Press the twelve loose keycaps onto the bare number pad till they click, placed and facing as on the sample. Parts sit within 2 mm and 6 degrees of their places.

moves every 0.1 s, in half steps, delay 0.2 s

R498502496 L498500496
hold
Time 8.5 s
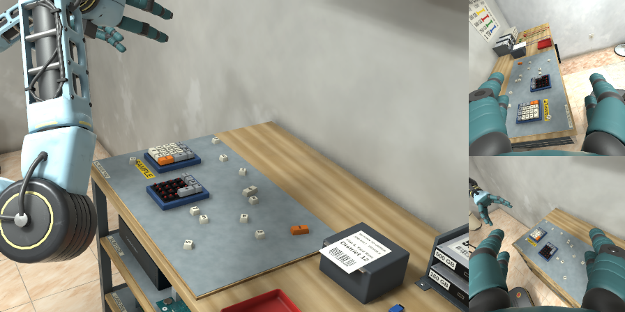C528 R458560473528548583595501468112t519434631i519566631m481566631r481434631e448595380 L424604560551541424414528458112t519566631i519434631m481434631r481566631e335620574

hold
L498502499
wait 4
L498500496
hold
B501500497
B502499489
B505497477
R501502496 B507495464
B510493453
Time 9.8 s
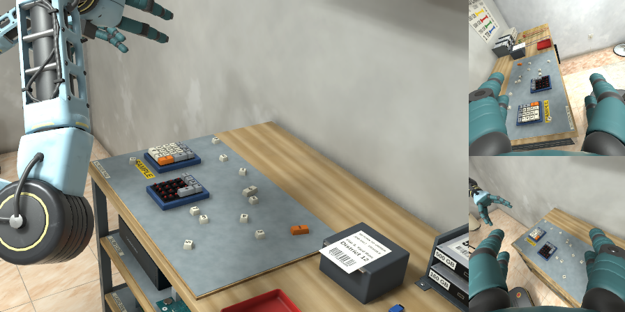C528 R459560471530548583594501466112t519434631i519566631m481566631r481434631e448595379 L426604558549541423413528459112t519566631i519434631m481434631r481566631e337620574

B512492443
B514491435
B514490427
B515489422
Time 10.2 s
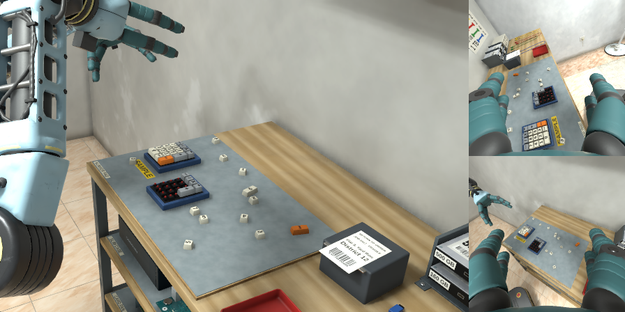C528 R465560454541548578588501453112t519434631i519566631m481566631r481434631e442595366 L445604545538541417408528472112t519566631i519434631m481434631r481566631e357620573

B516489419
B517489418
B517488417
B516488419
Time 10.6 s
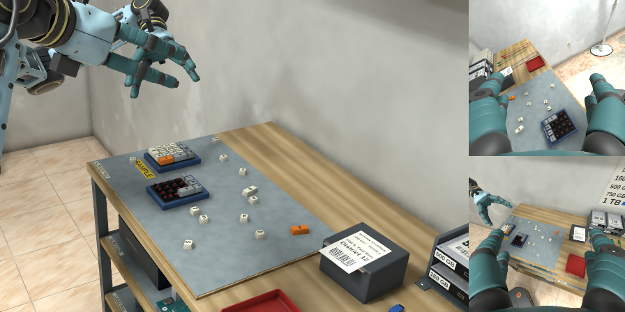C528 R469560426557548567576501435112t519434631i519566631m481566631r481434631e428595346 L470604519519541411404528493112t519566631i519434631m481434631r481566631e389620567

B515489424
B514491430
B513492438
B511493447
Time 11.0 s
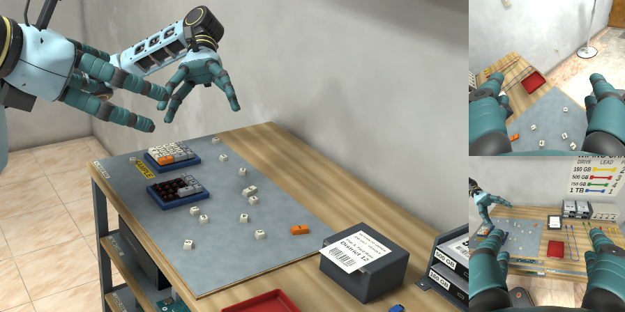C528 R467561397571548552559501419112t519434631i519566631m481566631r481434631e408595328 L489604487498541409405528515112t519566631i519434631m481434631r481566631e421620552

B509494457
B507496468
B504497480
hold
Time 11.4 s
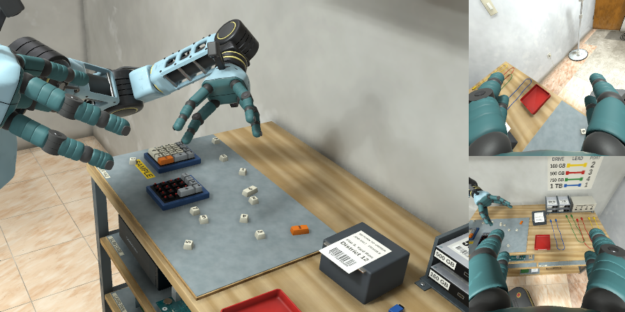C528 R463561379578548542547501412112t519434631i519566631m481566631r481434631e393595319 L497604465485541410408528528112t519566631i519434631m481434631r481566631e441620538

hold
hold
hold
hold
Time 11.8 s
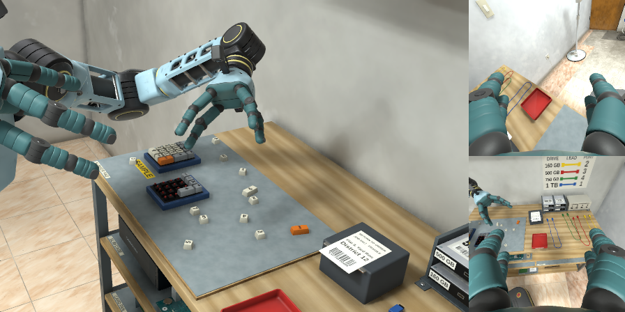C528 R461560376579548540545501411112t519434631i519566631m481566631r481434631e389595317 L498604462483541411409528530112t519566631i519434631m481434631r481566631e445620534

hold
hold
hold
hold
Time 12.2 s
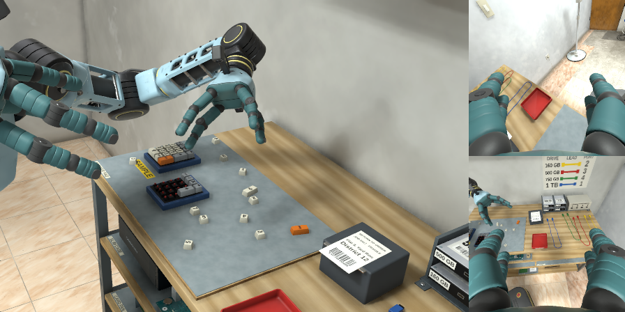C528 R462561376578548540545501411112t519434631i519566631m481566631r481434631e389595317 L498604462483541411409528530112t519566631i519434631m481434631r481566631e445620534

L501504496501498498500
L512508486504492498500
L527514475511486495500
L545520463514476490500e519482501
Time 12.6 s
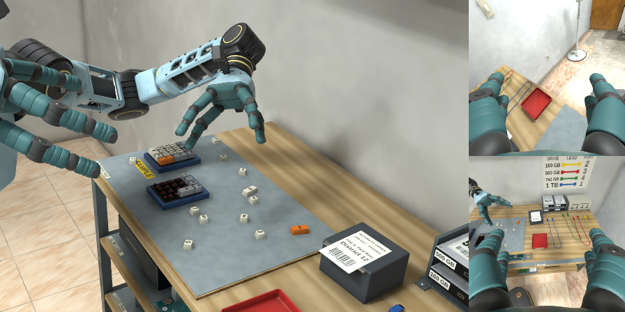C528 R461560377578548540545501411112t519434631i519566631m481566631r481434631e389595317 L498604462484542411409528530112t519566631i519434631m481434631r481566631e445620534

L562526455518468484500e523480499
L578528446520460475500e526476498
L592526444522454464500e528470498
L599518439520452453500e530464499
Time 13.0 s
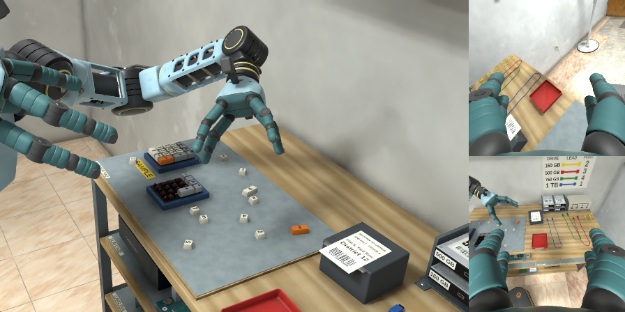C528 R461560377578548540545501411112t519434631i519566631m481566631r481434631e389595317 L507608455498550413407531520112t519566631i519434631m481434631r481566631e448618534

L602500439516454438500e530460499
L594478433509460424500
L574452427500472411500
L545432417496490400500e525442502
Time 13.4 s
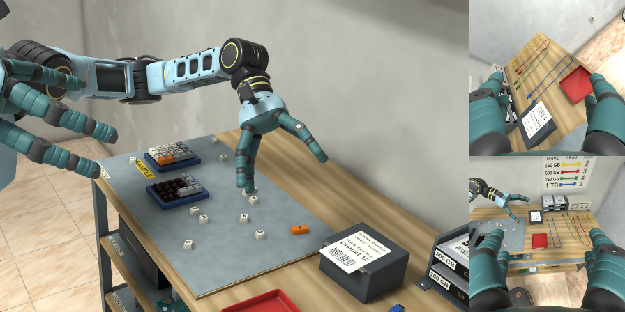C528 R462560376578548540545501411112t519434631i519566631m481566631r481434631e389595317 L525611445534555424416554502112t519566631i519434631m481434631r481566631e453612534

L512430411499512391500e522434503
L495456426518530384500e518420505
L500500464544540382500e510416507
L518528512567540376500
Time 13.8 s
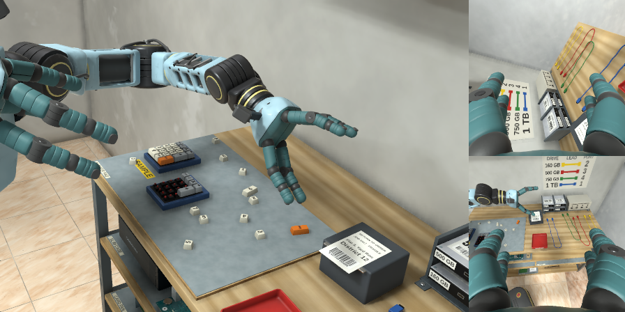C528 R461560376578548540545501411112t519434631i519566631m481566631r481434631e389595317 L535600432562527426459591499112t519566631i519434631m481434631r481566631e457602534

L524530553576544375500
L510524574578552382500e474414516
L487532593582562398500e467426516
L470564618593564421500e458438520
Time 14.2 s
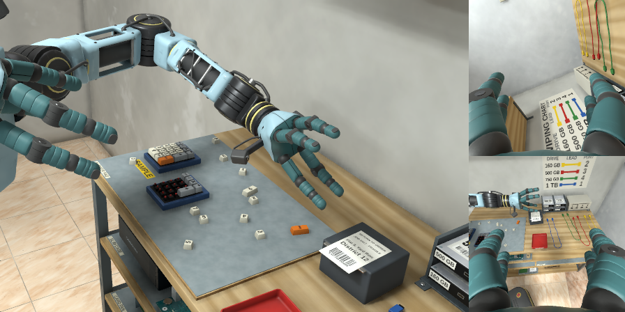C528 R462560376578548540545501411112t519434631i519566631m481566631r481434631e389595317 L538602433556513418533587536112t519566631i519434631m481434631r481566631e458588536

L465600655603560445500e453444519
L464622695613552466500e449450518
L461628738616542487500e450460517
L454620774618530505500e448466516
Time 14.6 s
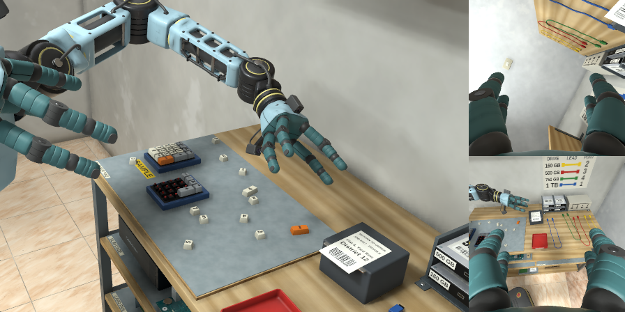C528 R461560376578548540545501411112t519434631i519566631m481566631r481434631e389595317 L533613453535537414580536548112t519566631i519434631m481434631r481566631e451577539

L442602795615518520500e448474516
L426576800608506530500e449480514
L411550790599496536500e452488513
L400526768588488538500e456492511
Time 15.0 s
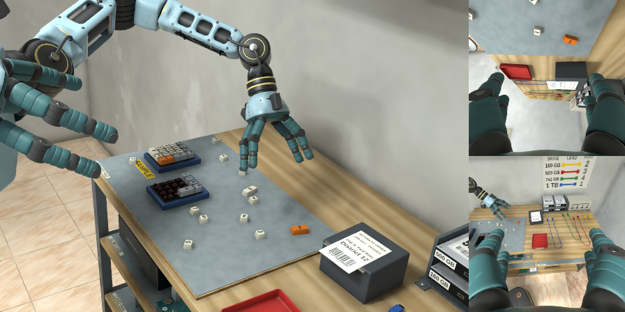C528 R461560377578548540545501411112t519434631i519566631m481566631r481434631e389595317 L525634500521584451588506546112t519566631i519434631m481434631r481566631e442570542

L396508734577484540500e460496509
L400496696565482537500e468500507
L411488655551482532500e475498505
L428486613539484524500e481498504
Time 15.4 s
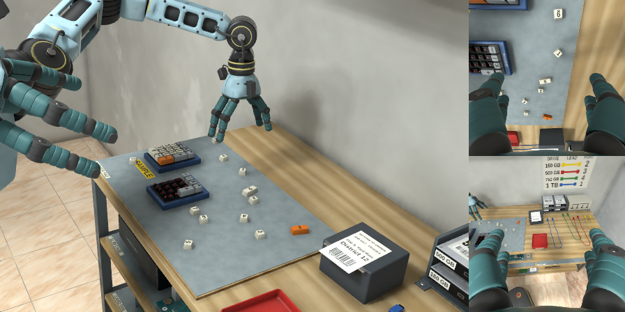C528 R461560377578548540545501411112t519434631i519566631m481566631r481434631e389595317 L508639546501600497585501553112t519566631i519434631m481434631r481566631e433569544

L448488573526488518500e489500502
L471494536
hold
L497500501
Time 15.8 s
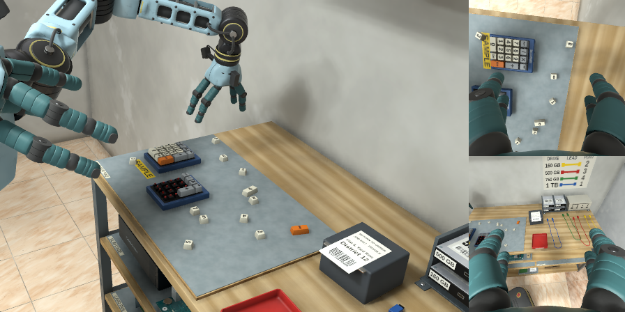C528 R461560377578548540545501411112t519434631i519566631m481566631r481434631e389595317 L495637566486598517580500560112t519566631i519434631m481434631r481566631e428569545

hold
hold
L498500499
hold
hold
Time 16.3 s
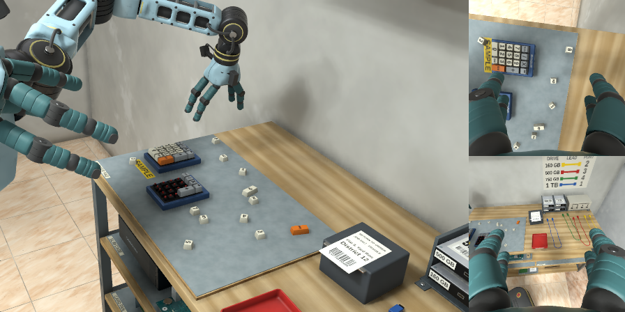C528 R461560377578548540545501411112t519434631i519566631m481566631r481434631e389595317 L495637566485597519579500561112t519566631i519434631m481434631r481566631e428569545

L497500498
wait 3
L497504501t500493500i500507500m500507500r500493500
L497512501t500488500i500512500m500512500r500488500
L499526502499500497500t500488500i500512500m500512500r500488500
L499540504t500489500i500511500m500511500r500489500
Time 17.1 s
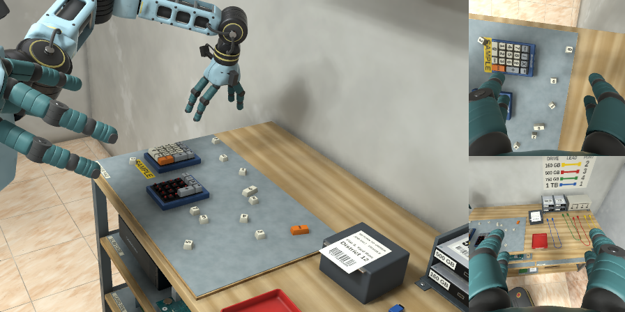C528 R461560377578548540545501411112t519434631i519566631m481566631r481434631e389595317 L495637566485597519579500561110t519563631i519437631m481437631r481563631e428569545

L501552506498500496500t500489500i500511500m500511500r500489500
L503558507t500489495i500511497m500511497r500489497
L504562505497502498500t500489490i500511493m500511493r500489493
L503564507497502498500t500484483i500513486m500513486r500487486
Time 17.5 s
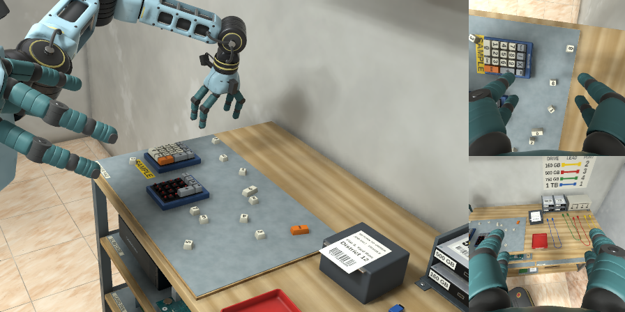C528 R461560377578548540545501411112t519434631i519566631m481566631r481434631e389595317 L495644567486597518579500561081t519548631i519451631m481451631r481549631e429570545

L501564506498500496500t500485484i500516483m500516483r500484483
L501562506498500496500t500488488i500513485m500513485r500487485
L501558503t500491493i500510489m500510489r500490489
L501554503t500492496i500508493m500508493r500491493
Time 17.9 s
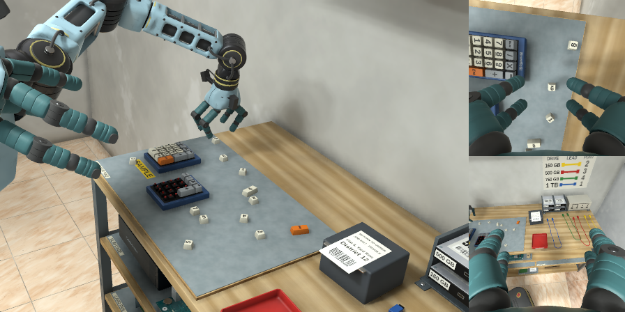C528 R462560377578548540545501411112t519434631i519566631m481566631r481434631e389595317 L496655568487598516580500561046t519529614i519467618m481467618r481533618e433573545

L499540502t500491498i500509496m500509496r500491496
L497524501t500494499i500510498m500510498r500490498
L497512498t500495500i500505500m500505500r500495500
L497504498t500498500i500505500m500505500r500495500
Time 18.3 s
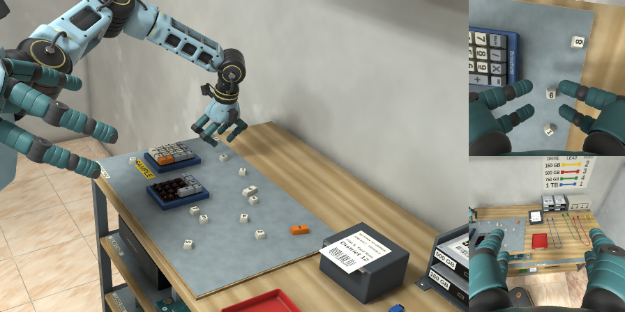C528 R462560377578548540545501411112t519434631i519566631m481566631r481434631e389595317 L497663569488598516580500560025t519519609i519478609m481478609r481522609e436576545

Lt500497499i500504498m500504498r500496498
Lt500499500i500501500m500501500r500499500
Li500501500m500501500r500499500
L500502500t500501501
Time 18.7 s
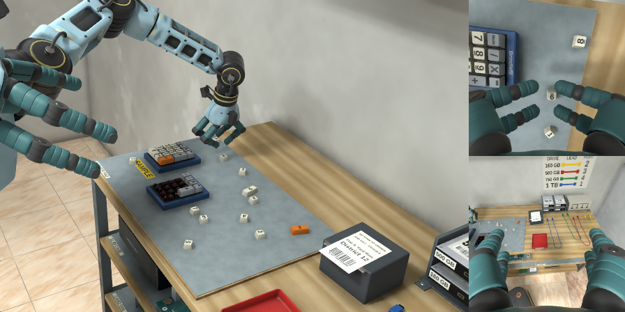C528 R461560377578548540545501411112t519434631i519566631m481566631r481434631e389595317 L496664569488598516580500560016t519515609i519484608m481484608r481516608e436576545

L502510504
L504520508
L505532511
L504540508500498500500
L502540504
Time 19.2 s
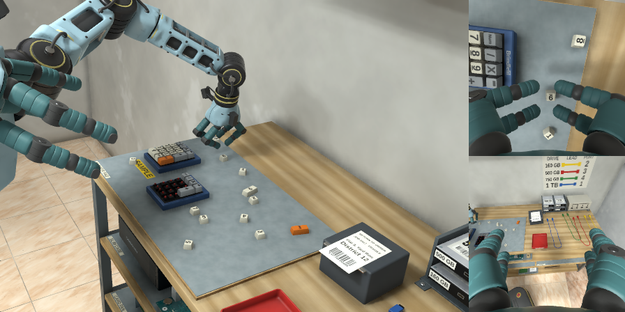C528 R461560377578548540545501411112t519434631i519566631m481566631r481434631e389595317 L497665569488598516580500560016t519516609i519484609m481484609r481516609e437577545

L499532502t500495499i500505500m500505500r500495500
L497520501t500495499
L497510501t500495500
Lt500495500i500505500m500505500r500495500
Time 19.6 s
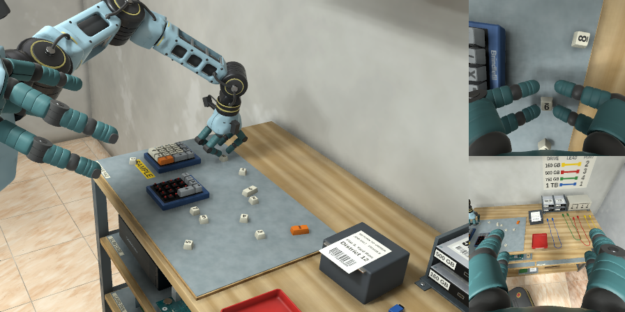C528 R462560377578548540545501411112t519434631i519566631m481566631r481434631e389595317 L498672571488598515579500561015t519515609i519485609m481485609r481515609e441580544

Lt500496500i500505500m500500501r500500501
Lt500495500m500499500r500501500
Lt500495501i500505501
Lt500500499i500501500m500502499r500498499
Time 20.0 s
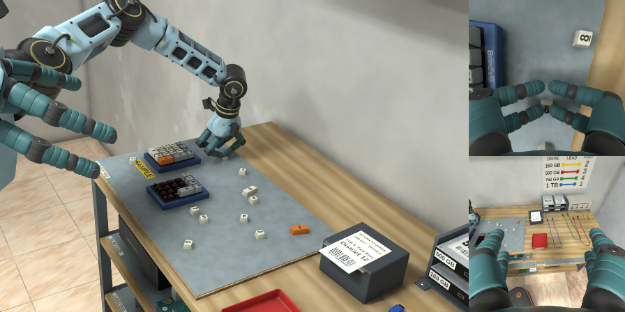C528 R461560376578548540545501411112t519434631i519566631m481566631r481434631e389595317 L498673571488598516579500561002t519509609i519491609m481489609r481511609e442580544

Lt500500498i500502497m500505497r500495497
Lt500501498i500501497m500504499r500497499
L498502499t500499499i500502498m500504499r500496499
Lt500499500i500500499m500503499r500498499
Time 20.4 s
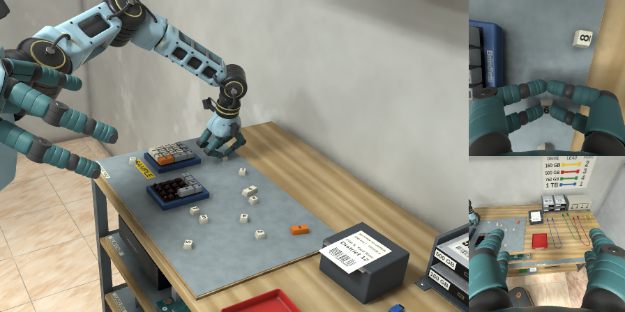C528 R461560377578548540545501411112t519434631i519566631m481566631r481434631e389595317 L498673571488598516579500561000t519507609i519493609m481488609r481511609e442580544

Lt500499500
Lt500501500
Lt500501500i500501500
L498502499t500499499i500503499m500504498r500496498
L498500499
L498492499
L498486499t500500501i500500499m500502499r500497499e488498504
L495478497500496500500t500500501i500500499
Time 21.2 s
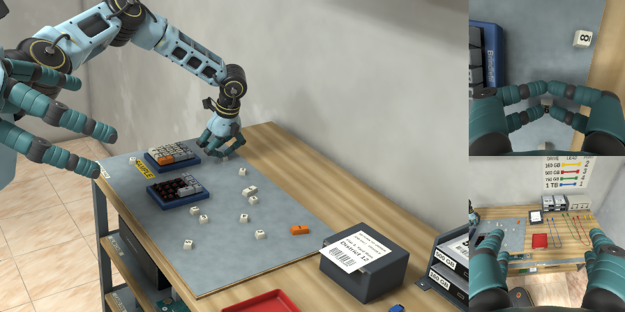C528 R461560377578548540545501411112t519434631i519566631m481566631r481434631e389595317 L498673571488598515579500561000t519507608i519494608m481489609r481511609e441580544

L491476489500492500500t500499500i500500499
L485476480500482500500t500499499i500501499m500503498r500497498
L481478470500476500500t500498498i500503498m500505497r500495497
L477480463500468500500
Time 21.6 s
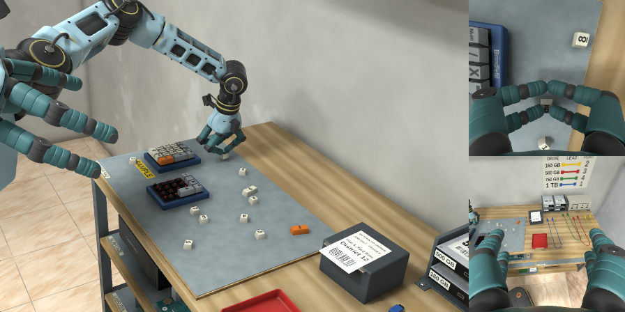C528 R461560377578548540545501411112t519434631i519566631m481566631r481434631e389595317 L498670570488598515578500562000t519507609i519493608m481489609r481511609e439579545

L474480456500464500500t500501500i500501500m500502499r500498499
L472480452500460500500t500501500
L471480451498458499500
L472482449498456499500
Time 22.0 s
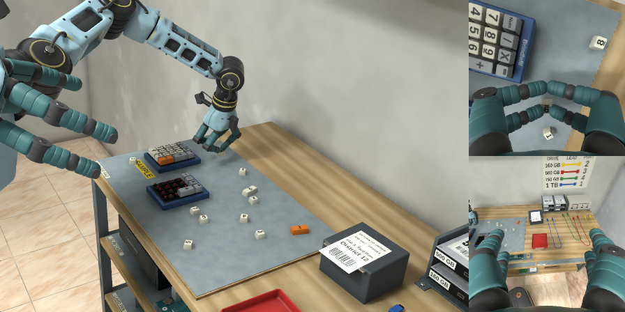C528 R462560377578548540545501411112t519434631i519566631m481566631r481434631e389595317 L495666564486598514567499575000t519507608i519494607m481489609r481511609e436576545

L471486444497454501500t500498499i500502498m500505497r500495497
L468490437499448502500i500503498e480486501
L465496430499442502500e477488501
L463500424499438502500t500500501i500500501m500503498r500498498e477490501
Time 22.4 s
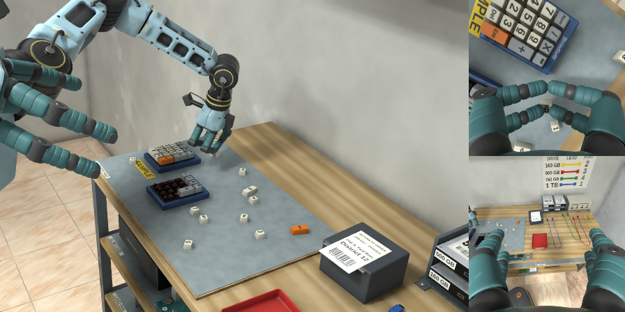C528 R461560377578548540545501411112t519434631i519566631m481566631r481434631e389595317 L490663555484598510546499589000t519508608i519493608m481489609r481511609e432572545

L461500418497434501500t500500501i500499500
L463500419497434501500
L465500420497436501500t500499499i500500499
L469502428499442502500t500498498i500503498m500505497r500495497
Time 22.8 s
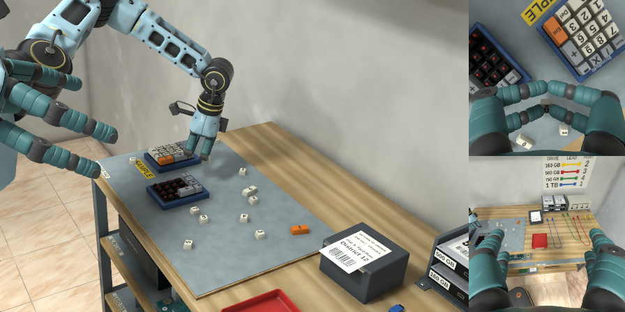C528 R461560377578548540545501411112t519434631i519566631m481566631r481434631e389595317 L484662543481598503512499599000t519507609i519493608m481489609r481511609e429570545

L472502435499446502500
L475502441500452500500
L477502445498456499500t500500501i500501500m500502499r500497499e486496500
L479504452498462499500t500500501i500500501
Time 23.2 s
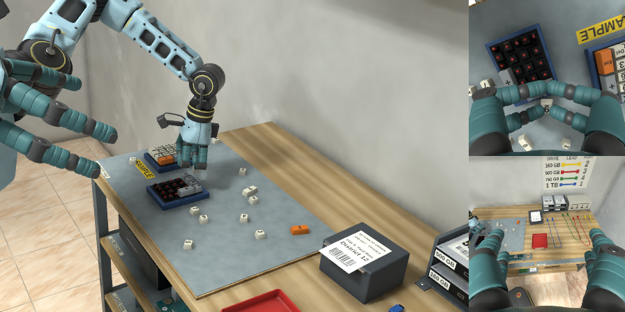C528 R461560377578548540545501411112t519434631i519566631m481566631r481434631e389595317 L479662530481598496477499597000t519507608i519494607m481489609r481511609e426568545

L484506460497468501500i500500501
L489508470497476501500t500500499i500500499
L492508480499484502500t500499499i500502499m500504498r500497498
L493504488500492500500t500498498i500503497m500505496r500495496
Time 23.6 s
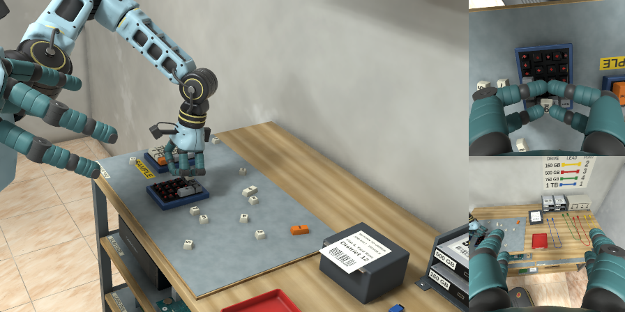C528 R461560377578548540545501411112t519434631i519566631m481566631r481434631e389595317 L476662521483598492454499589000t519507609i519493608m481489609r481510609e425567545

Li500503498
Lt500499500i500501500m500503498r500497498
Lt500501500i500499500r500498498
L497502501t500501500i500499500
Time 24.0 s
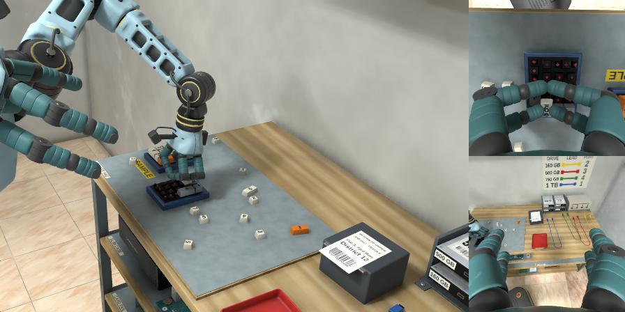C528 R462560377578548540545501411112t519434631i519566631m481566631r481434631e389595317 L475663519483598490448499585000t519507608i519494607m481489609r481510609e425567545

Lt500500499i500500499
Lt500499499i500502499r500497498
Lt500498499i500503498m500505497r500495497
L497502501t500498499
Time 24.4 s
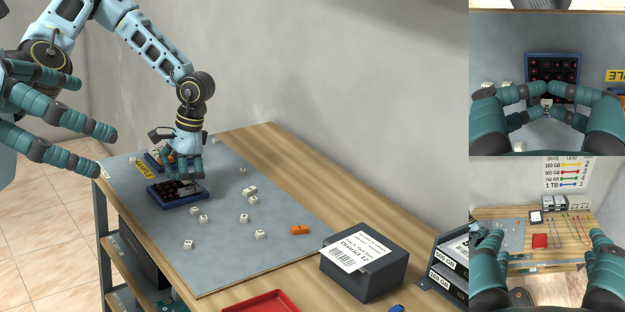C528 R461560377578548540545501411112t519434631i519566631m481566631r481434631e389595317 L475663519483598490448500585000t519508608i519493608m481489609r481511609e425567545

Lt500499500i500501500m500503498r500497498
Li500500501m500502498
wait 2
L497508498
L498514496500498500500i500501499
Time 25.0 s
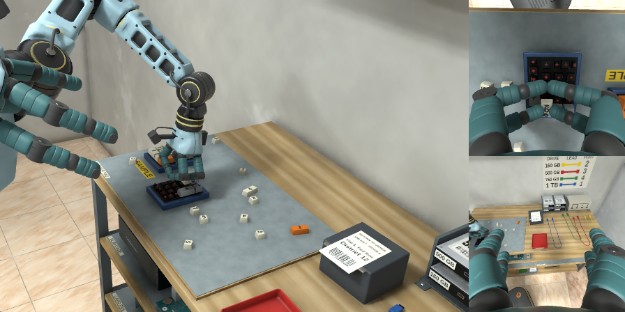C528 R461560377578548540545501411112t519434631i519566631m481566631r481434631e389595317 L475663519483598490448500585000t519507608i519493608m481489609r481511609e425567545

L498518496
L498518499
L498516499
L497514501r500498499
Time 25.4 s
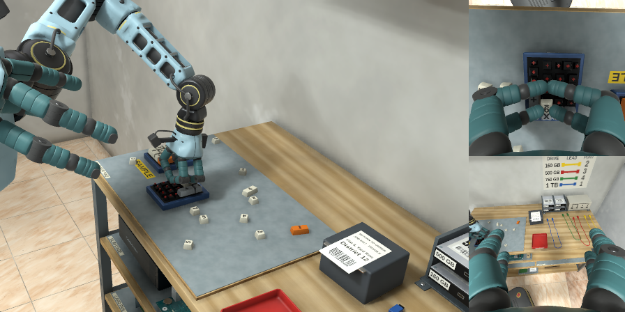C528 R461560377578548540545501411112t519434631i519566631m481566631r481434631e389595317 L475665519483598490447499585000t519507608i519493608m481489609r481511609e426567545

Lt500502500i500498500m500501499r500499499
Lt500505501i500495501m500498501r500502501
Lt500507501i500493501m500497501r500504501
Li500494501m500496501r500504501
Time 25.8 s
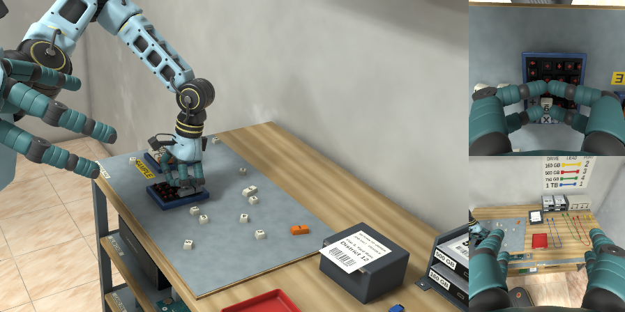C528 R461560376579548540545501411112t519434631i519566631m481566631r481434631e389595317 L475667519483598490447499585000t519508608i519493608m481489608r481510608e427568545

L498502499r500504501
Lm500496502r500502500
Lm500496502
hold
L497494498498500503500m500495503
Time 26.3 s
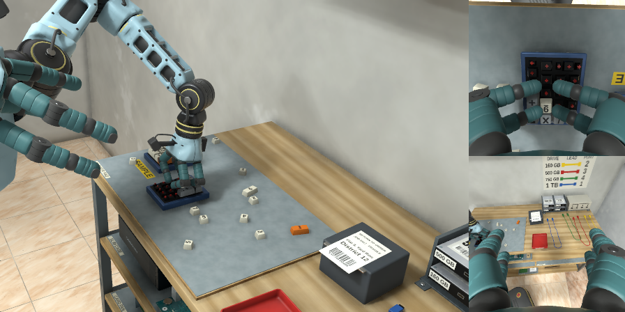C528 R461560377578548540545501411112t519434631i519566631m481566631r481434631e389595317 L475667519483598490447500585012t519514609i519486609m481487608r481515609e427568545

L497488498497500505500
L498488499497500505500
Lm500499501
L497500501m500502499
hold
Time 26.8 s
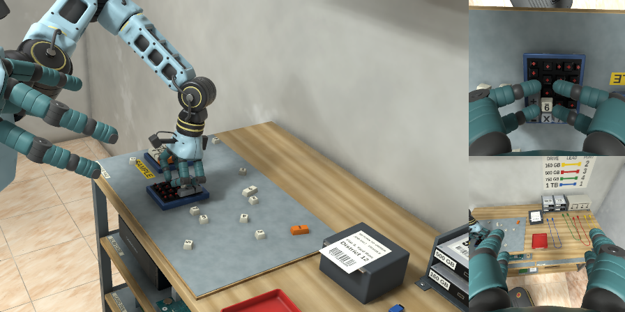C528 R462560377578548540545501411112t519434631i519566631m481566631r481434631e389595317 L475666518481598489447500585012t519514609i519486609m481483610r481515609e427568545

hold
L496500499499500502500t500495500i500505500m500506499r500495500
L496500499498500503500
L496502499497500505500t500495500i500505500m500505500r500495500
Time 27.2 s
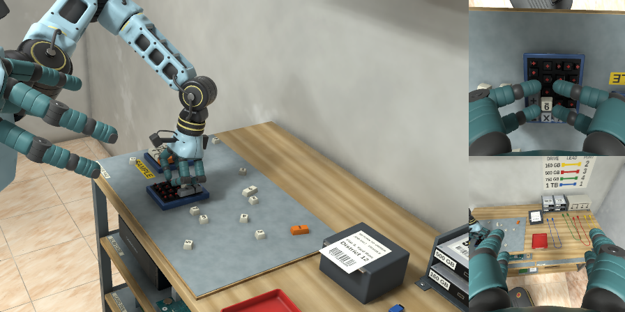C528 R461560377578548540545501411112t519434631i519566631m481566631r481434631e389595317 L475665519481597488447500585012t519514609i519486609m481485609r481515609e427568545

L497504498497500505500t500495500i500505500m500505500r500495500
L495508497t500495500i500505500m500505500r500495500
L497514498i500505500m500505500r500495500
L494520498t500499499i500501499m500501499r500499499
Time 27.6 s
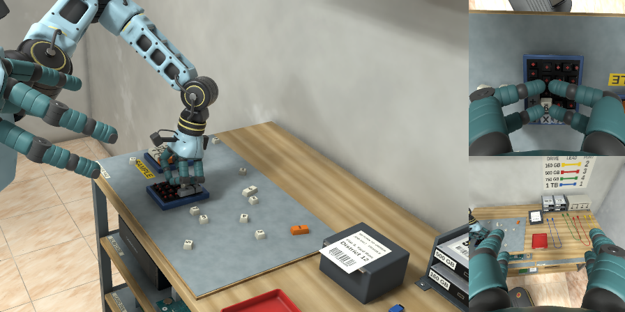C528 R461560377578548540545501411112t519434631i519566631m481566631r481434631e389595317 L475666518478597487447500585001t519509609i519491609m481490609r481509609e428568545

L494526498t500498498i500503497m500502499r500498499
L494530498i500503497
L496530499
L496528499t500498499
